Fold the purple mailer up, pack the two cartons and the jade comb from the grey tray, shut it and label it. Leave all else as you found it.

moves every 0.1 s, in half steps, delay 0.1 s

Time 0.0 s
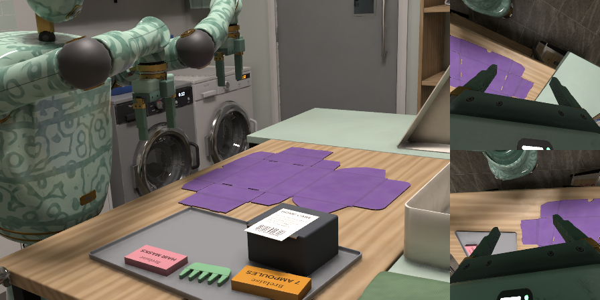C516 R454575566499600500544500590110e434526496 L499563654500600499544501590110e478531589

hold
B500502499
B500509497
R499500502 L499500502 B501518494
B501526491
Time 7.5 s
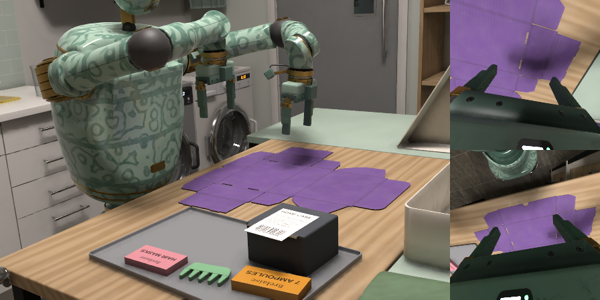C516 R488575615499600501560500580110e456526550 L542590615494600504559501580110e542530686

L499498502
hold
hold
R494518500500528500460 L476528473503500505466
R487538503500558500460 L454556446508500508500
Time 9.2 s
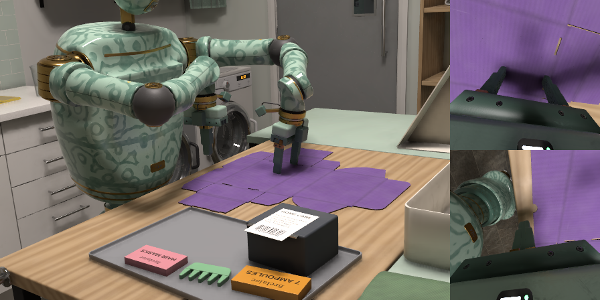C516 R479606616500600500583500444000e455559548 L531613602486599510560500580076e540544669

R500532500 L512510518
R502520501 L513512520
R502514501498500499500 L511512520
R500514500 L510512517
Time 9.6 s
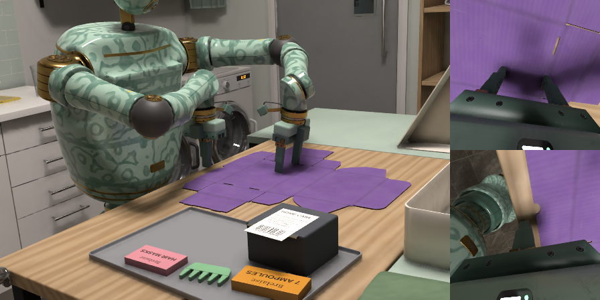C516 R479613616500600500580500440000e454562548 L532613604486599509560501580075e541544670

R499514502 L508512515
R500512500
R502514501
hold
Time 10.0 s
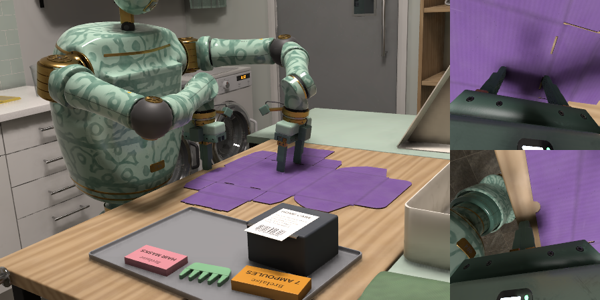C516 R479614616500600500580500440000e454563548 L533613606487599509560501580076e541543672

hold
R516508486500502500500 L502514507
R528502472 L502516507
R523502475
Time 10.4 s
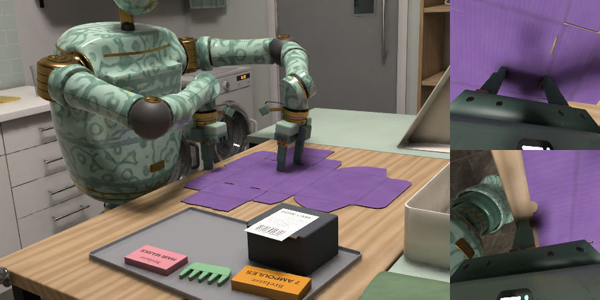C516 R481614614500600500580500440000e454563548 L533613606487599509560501580076e541544672

R511500491
R507496496e500502500 L502518507504500501500
R507490496
R507482496495500495500
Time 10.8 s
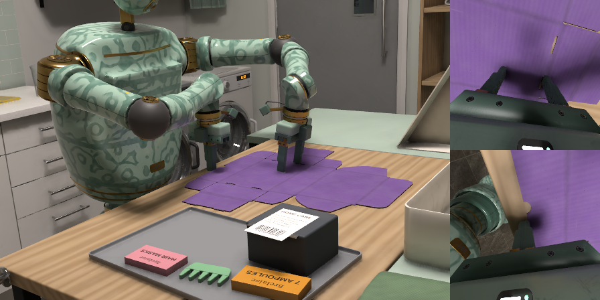C516 R482614612499600500580501440000e453563546 L534613606486599509559501580076e541544672

R509478496492500490500
R512476495488500482500
R515472492485500477500
R520470489482500474500e516436509
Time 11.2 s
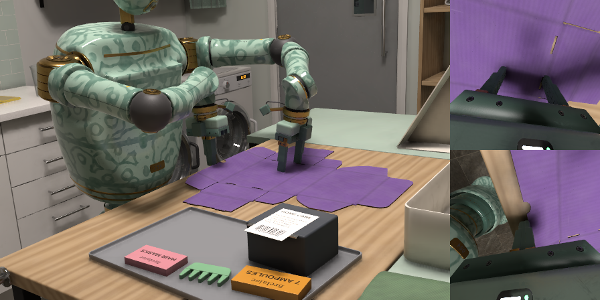C516 R483609611510599492579487440000e455557547 L534613606486599509559501581076e541544672

R525470486479500471500e519422513
R529472483479500471500e516426517
R532474480480494476500e511428513
R537478477480470490500e503432511
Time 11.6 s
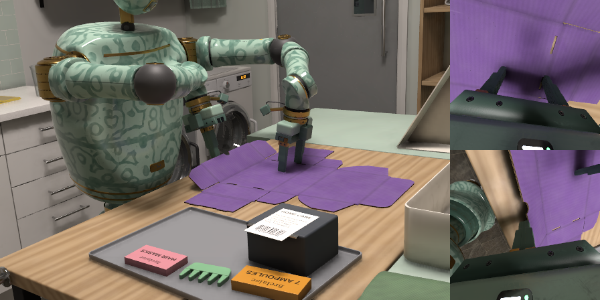C516 R486603609527594479575466443000e458544549 L534613606487599509559501581076e541544672

R540486474477444508500
R546496469474424518500
R548506467471412523500
R553522467466404526500
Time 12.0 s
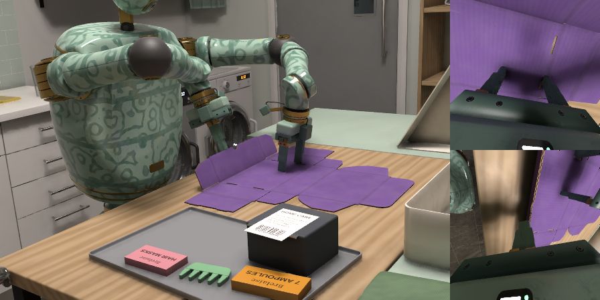C516 R493598603531592476594467498000e456528550 L534613606488599508559501581076e541544672

R553534467465398528500
R499502504505512497510 L506504500500500500500
R479478517521558485505
hold
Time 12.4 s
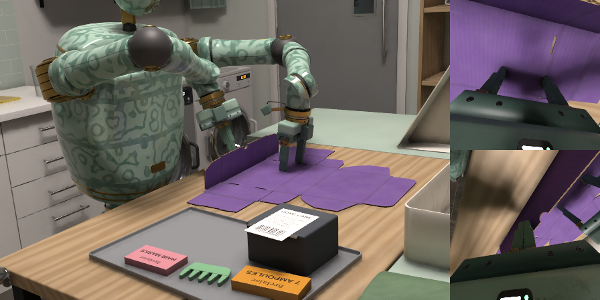C516 R496599602531592475595471513010e456525551 L535613606488599508558501581076e542543673

hold
hold
hold
L495504497
L491504494
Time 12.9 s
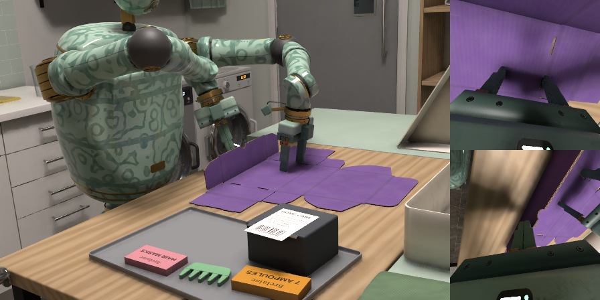C516 R496599602531592476595471511000e456526550 L535613606488599508559501581076e541543672

hold
hold
hold
L496504491503496503500
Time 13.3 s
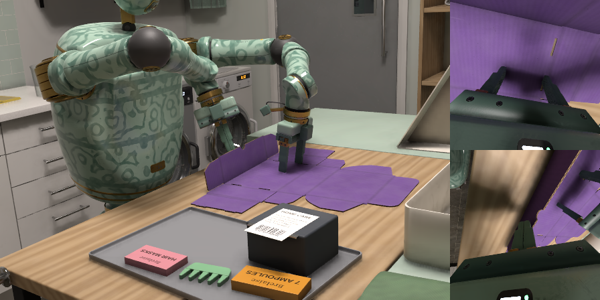C516 R496599602531592476595471511000e456526550 L535613605488599508559501581076e541543672

L496504484505492505500
L497508489505494503500
R501502498498498499500 L499514496
R507508489498484501500 L498518499
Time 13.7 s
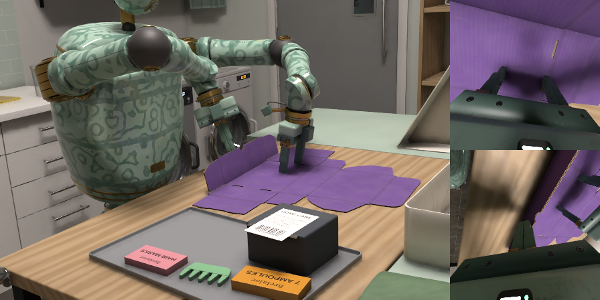C516 R496598602531592476595471511000e456525551 L534613603484598510555500583075e540544669

R513512481495468503500 L500522500
R521512477490456508500
R527510476482448512500e495492497
R531510477479444515500e498494499
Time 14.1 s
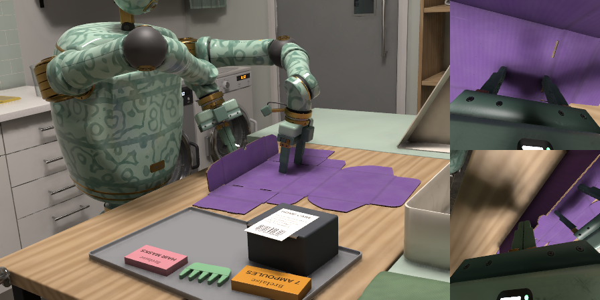C516 R498600599533592478591475533000e454525548 L534613603485598509555501583075e540544669

R533512478479442515500e500488506
R533516478480446513500e504492509
R529518479482452512500
R521520485487464509500
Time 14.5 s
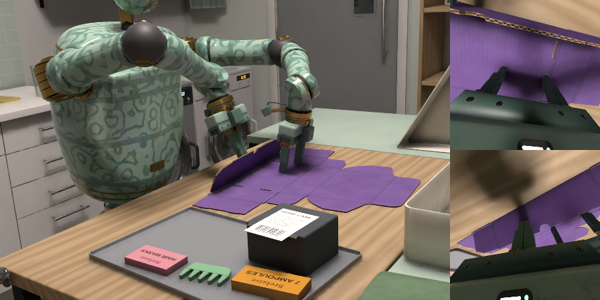C516 R505603594533592478566494574000e454523549 L534613603485598509555501583075e540544669

R515520490493478504500
R510518492
R505514495499498502500
R505514497499500502500
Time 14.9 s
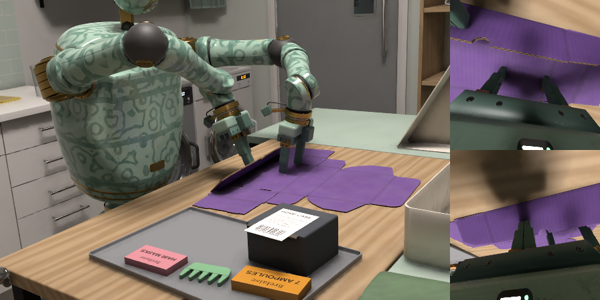C516 R508605593534592478555499583000e455524549 L534613603485598509555501583075e540544669

hold
R502512499
hold
hold
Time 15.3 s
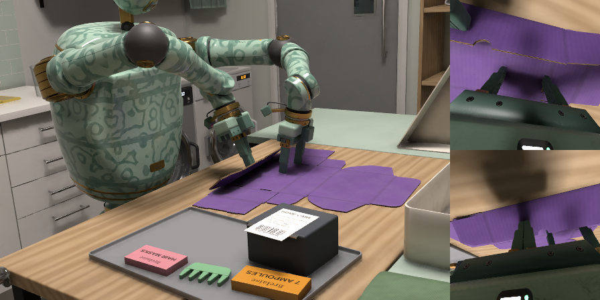C516 R508606592534591478555500584000e455524550 L534613603485598509555501583075e540544669

hold
hold
hold
hold
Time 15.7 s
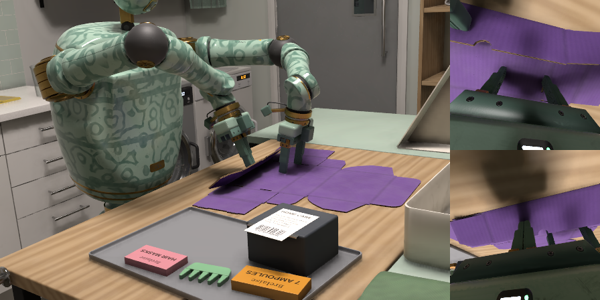C516 R508606592534591478555500584000e455524550 L534613603485598509555501583075e540544669

R475484508 L498524499
R446464516503498503500 L498526499
R427482501506498508500
R421510477509500513500
